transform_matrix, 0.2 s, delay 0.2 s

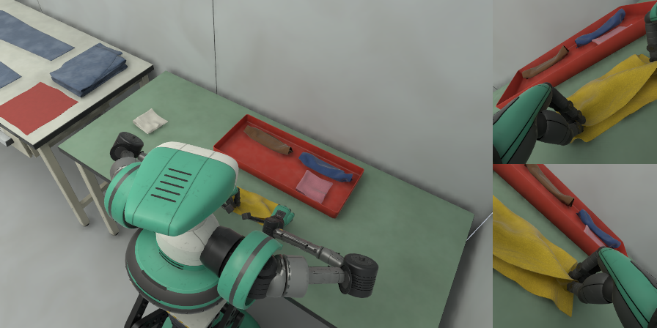R 415 -95 22, 23 2 -97, 96 15 23, 0, tips 16 47 124, 25 53 127, 6 46 125, -10 43 56, -22 42 51. L 387 91 21, 22 -17 -96, -98 -2 -22, 0, tips 14 -39 124, 24 -47 125, 6 -45 124, -10 -43 56, -22 -42 51. Base. Camera -324 -413 1274, 55 36 -76, 57 -82 3
right matrix: -0.147 0.963 0.227 0.415 0.989 0.146 0.020 -0.095 -0.013 0.228 -0.974 0.022; gripper: 0.000; thumb: 0.016 0.047 0.124; index: 0.025 0.053 0.127; middle: 0.006 0.046 0.125; ring: -0.010 0.043 0.056; little: -0.022 0.042 0.051
left matrix: -0.016 -0.975 0.222 0.387 -0.986 -0.022 -0.167 0.091 0.167 -0.221 -0.961 0.021; gripper: 0.000; thumb: 0.014 -0.039 0.124; index: 0.024 -0.047 0.125; middle: 0.006 -0.045 0.124; ring: -0.010 -0.043 0.056; little: -0.022 -0.042 0.051
base: 0.000 0.000 0.000

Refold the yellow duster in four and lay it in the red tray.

right matrix: -0.147 0.963 0.225 0.413 0.989 0.147 0.021 -0.095 -0.013 0.226 -0.974 0.022; thumb: 0.020 0.081 0.103; index: 0.017 0.030 0.115; middle: 0.003 0.028 0.113; ring: -0.011 0.043 0.056; little: -0.022 0.042 0.050
left matrix: -0.017 -0.975 0.220 0.387 -0.986 -0.021 -0.167 0.092 0.167 -0.220 -0.961 0.020; thumb: 0.021 -0.077 0.102; index: 0.017 -0.029 0.115; middle: 0.004 -0.030 0.114; little: -0.021 -0.041 0.052
